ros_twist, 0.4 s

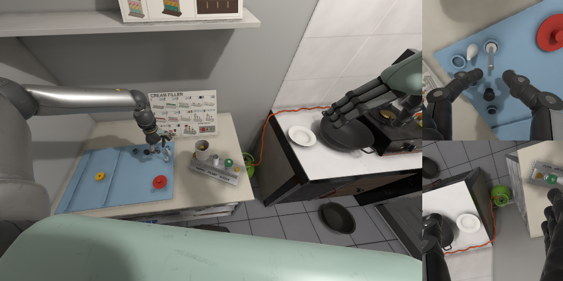R 410 -342 1360, 0 0 -100, 0 100 0, 126, tips 0 -75 145, 23 74 147, 0 74 147, -23 74 147. L 521 321 968, 0 0 -100, -96 26 0, 24, tips 0 22 145, 23 -103 129, 0 -20 147, -23 -103 129. Base. Camera 129 7 1601, 60 6 -80, 10 -99 0

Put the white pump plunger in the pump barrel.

right_twist: {linear: {x: -0.001, y: 0.000, z: 0.000}, angular: {x: 0.00, y: 0.00, z: 0.00}}
right_gripper: {position: 0.126}
right_thumb: {thumb_x: 0.000, thumb_y: 0.000, thumb_z: 0.000}
right_index: {index_x: 0.000, index_y: 0.000, index_z: 0.000}
right_middle: {middle_x: 0.000, middle_y: 0.000, middle_z: 0.000}
right_ring: {ring_x: 0.000, ring_y: 0.000, ring_z: 0.000}
left_twist: {linear: {x: 0.008, y: -0.003, z: -0.065}, angular: {x: 0.00, y: 0.00, z: 0.00}}
left_gripper: {position: 0.022}
left_thumb: {thumb_x: 0.000, thumb_y: -0.004, thumb_z: 0.000}
left_index: {index_x: 0.000, index_y: 0.000, index_z: 0.000}
left_middle: {middle_x: 0.000, middle_y: 0.002, middle_z: 0.000}
left_ring: {ring_x: 0.000, ring_y: 0.000, ring_z: 0.000}
cmd_vel: {linear: {x: 0.000, y: 0.000}, angular: {z: 0.000}}
